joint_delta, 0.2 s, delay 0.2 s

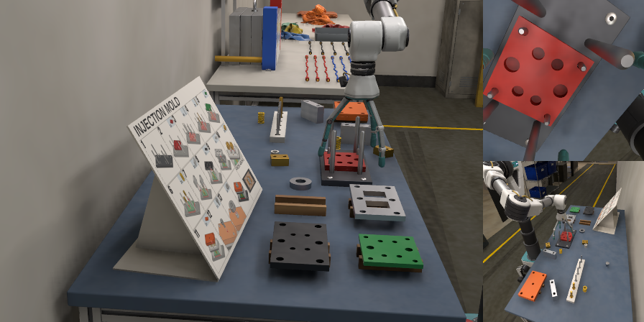R joints 73 42 -106 125 65 -76 -90, 410 -105 48, -3 0 -100, -100 5 3, 171, tips 0 -96 200, 78 45 200, -78 45 200. Torso joints 475. Base. Camera 672 1365 532, 2 -94 -33, -100 -3 1

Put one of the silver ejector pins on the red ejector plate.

R511504507511515491501494t500506500i496497500m504498500 B500500500
